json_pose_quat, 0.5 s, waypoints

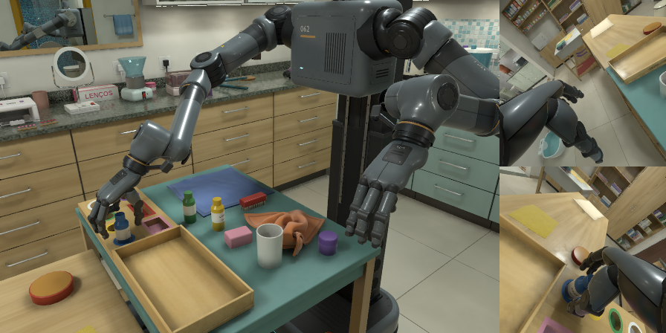R 742 -56 67, 1 -2 -100, 100 -3 1, 65, tips 17 6 124, 27 87 124, 6 87 124, -13 40 66. L 459 436 204, 1 -1 -100, -99 -12 0, 96, tips 17 13 122, 29 -106 123, 6 -107 125, -18 -107 121. Base. Camera 969 755 544, -56 -73 -39, -79 61 -2
{"right": {"position": [0.742, -0.056, 0.067], "rotation": [0.009, 0.716, 0.698, -0.001], "gripper": 0.065, "thumb": [0.017, 0.006, 0.124], "index": [0.027, 0.087, 0.124], "middle": [0.006, 0.087, 0.124], "ring": [-0.013, 0.040, 0.066]}, "left": {"position": [0.459, 0.436, 0.204], "rotation": [0.002, 0.749, -0.663, 0.005], "gripper": 0.096, "thumb": [0.017, 0.013, 0.122], "index": [0.029, -0.106, 0.123], "middle": [0.006, -0.107, 0.125], "ring": [-0.018, -0.107, 0.121]}, "base": [0.000, 0.000, 0.000]}

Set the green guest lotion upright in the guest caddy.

{"right": {"position": [0.741, -0.055, 0.113], "rotation": [0.010, 0.707, 0.707, -0.001], "index": [0.028, 0.087, 0.124]}}
